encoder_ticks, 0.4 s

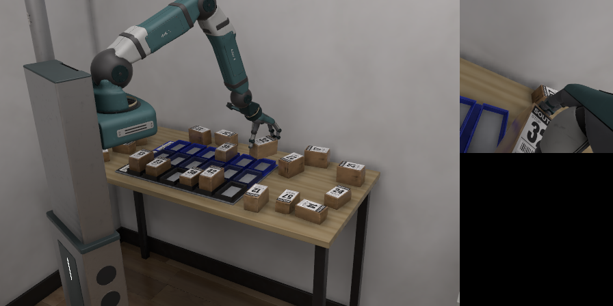R joints 2 58 104 -19 5, 633 -1 145, 1 6 -100, 99 -11 1, 96, tips 15 -13 123, 21 102 125, 4 96 125. Torso joints 862. Base. Camera -513 -1248 851, 57 72 -40, 78 -63 -3
2070,2704,3229,1831,2109,96,15,-13,123,21,102,125,4,96,125,862,0,0,2048

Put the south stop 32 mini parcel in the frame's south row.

1943,2663,3380,1728,2078,82,15,6,127,20,94,128,4,92,125,862,0,0,2048
